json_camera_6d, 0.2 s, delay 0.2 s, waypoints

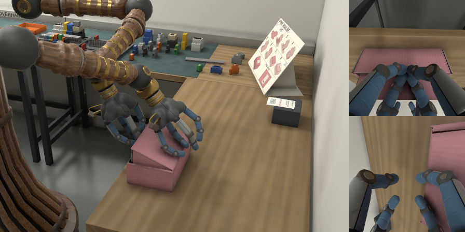R 51 94 1355, 58 78 24, -35 -3 94, 57, tips 0 -38 179, 39 0 180, 2 39 179, -37 0 179. L -130 81 1418, 47 83 30, -40 -11 91, 5, tips 0 13 179, 14 0 180, 1 -11 179, -11 0 179. Base. Camera 1707, 2 -87 -49
{"right": {"position": [0.051, 0.094, 1.355], "rotation": [-0.735, 0.630, -0.253, -0.346, -0.027, 0.938], "gripper": 0.057, "thumb": [0.000, -0.038, 0.179], "index": [0.039, 0.000, 0.180], "middle": [0.002, 0.039, 0.179], "ring": [-0.037, 0.000, 0.179]}, "left": {"position": [-0.130, 0.081, 1.418], "rotation": [-0.787, 0.547, -0.286, -0.403, -0.106, 0.909], "gripper": 0.005, "thumb": [0.000, 0.013, 0.179], "index": [0.014, 0.000, 0.180], "middle": [0.001, -0.011, 0.179], "ring": [-0.011, 0.000, 0.179]}, "base": [0.000, 0.000, 0.000]}

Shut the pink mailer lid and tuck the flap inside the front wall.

{"right": {"position": [0.050, 0.099, 1.356], "rotation": [-0.739, 0.622, -0.259, -0.355, -0.033, 0.934], "gripper": 0.062, "thumb": [0.000, -0.037, 0.179], "index": [0.039, 0.000, 0.179], "middle": [0.003, 0.044, 0.181], "ring": [-0.038, 0.000, 0.179]}, "left": {"position": [-0.140, 0.078, 1.422], "rotation": [-0.787, 0.547, -0.285, -0.403, -0.108, 0.909], "gripper": 0.004, "thumb": [0.000, 0.013, 0.178], "index": [0.013, 0.000, 0.179], "middle": [-0.001, -0.012, 0.179], "ring": [-0.013, -0.001, 0.179]}, "base": [0.000, 0.000, 0.000]}
